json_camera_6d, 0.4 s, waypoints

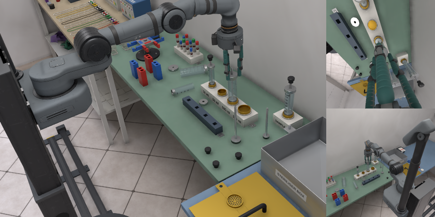R 285 -147 1574, 15 78 60, 62 -55 56, 46. Base. Camera 1069, -13 -79 -60
{"arm": {"position": [0.285, -0.147, 1.574], "rotation": [-0.772, -0.288, 0.567, 0.618, -0.553, 0.559], "gripper": 0.046}, "base": [0.000, 0.000, 0.000]}

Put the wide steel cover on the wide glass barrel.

{"arm": {"position": [0.286, -0.144, 1.577], "rotation": [0.005, -0.615, 0.788, 0.989, -0.114, -0.095], "gripper": 0.035}, "base": [0.000, 0.000, 0.000]}
